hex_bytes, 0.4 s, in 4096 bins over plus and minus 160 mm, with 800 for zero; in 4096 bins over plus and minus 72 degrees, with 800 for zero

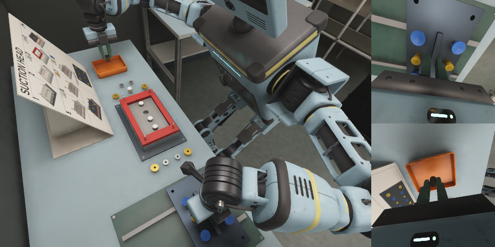R -309 517 751, 0 100 0, 87 0 50, 17. L 87 551 133, 0 100 -1, 86 0 50, 12. Base. Camera 589, 5 79 61, 100 -6 0

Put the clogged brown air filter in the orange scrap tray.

7FD80096D800800800E6E800800800800800800FFF800800800
